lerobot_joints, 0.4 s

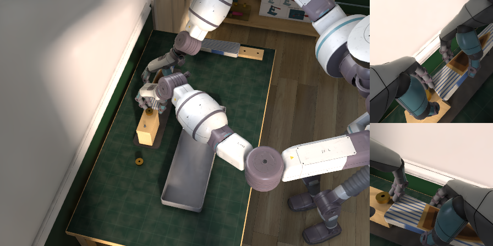R joints -10 134 4 108 46 -20 124, 761 -439 118, 15 27 -95, 87 -49 0, 68, tips 21 11 153, 30 100 155, 6 100 155. L joints 114 0 -86 70 67 -59 28, 804 -321 143, 0 1 -100, -69 72 1, 42, tips 21 -29 153, 30 -88 155, 6 -93 156. Torso joints 405. Base. Camera 942 725 1503, -14 -56 -82, -96 27 -2
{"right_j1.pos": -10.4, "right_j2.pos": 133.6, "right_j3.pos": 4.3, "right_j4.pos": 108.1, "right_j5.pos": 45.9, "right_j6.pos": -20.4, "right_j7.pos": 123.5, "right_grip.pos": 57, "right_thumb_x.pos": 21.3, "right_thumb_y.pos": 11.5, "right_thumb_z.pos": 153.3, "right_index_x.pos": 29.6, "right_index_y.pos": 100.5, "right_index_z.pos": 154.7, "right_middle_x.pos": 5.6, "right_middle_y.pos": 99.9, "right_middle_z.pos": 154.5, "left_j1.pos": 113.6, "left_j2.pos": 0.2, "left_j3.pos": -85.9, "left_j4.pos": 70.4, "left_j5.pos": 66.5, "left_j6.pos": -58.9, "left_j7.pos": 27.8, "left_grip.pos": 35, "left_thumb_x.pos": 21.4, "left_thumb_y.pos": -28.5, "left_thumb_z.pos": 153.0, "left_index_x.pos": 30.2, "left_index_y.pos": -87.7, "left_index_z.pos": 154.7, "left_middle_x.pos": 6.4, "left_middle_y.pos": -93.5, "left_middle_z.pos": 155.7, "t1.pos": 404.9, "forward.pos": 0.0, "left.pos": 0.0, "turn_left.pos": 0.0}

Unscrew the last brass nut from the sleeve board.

{"right_j1.pos": -10.4, "right_j2.pos": 133.6, "right_j3.pos": 4.4, "right_j4.pos": 108.1, "right_j5.pos": 45.9, "right_j6.pos": -20.6, "right_j7.pos": 123.6, "right_grip.pos": 45, "right_thumb_x.pos": 24.4, "right_thumb_y.pos": 46.6, "right_thumb_z.pos": 148.3, "right_index_x.pos": 29.8, "right_index_y.pos": 78.2, "right_index_z.pos": 150.7, "right_middle_x.pos": 5.9, "right_middle_y.pos": 87.5, "right_middle_z.pos": 151.4, "left_j1.pos": 113.3, "left_j2.pos": -0.2, "left_j3.pos": -85.2, "left_j4.pos": 67.5, "left_j5.pos": 67.4, "left_j6.pos": -58.3, "left_j7.pos": 25.1, "left_grip.pos": 34, "left_thumb_x.pos": 21.4, "left_thumb_y.pos": -28.3, "left_thumb_z.pos": 153.0, "left_index_x.pos": 30.2, "left_index_y.pos": -87.9, "left_index_z.pos": 154.7, "left_middle_x.pos": 6.0, "left_middle_y.pos": -88.6, "left_middle_z.pos": 155.0, "t1.pos": 404.8, "forward.pos": 0.1, "left.pos": 0.1, "turn_left.pos": 0.0}
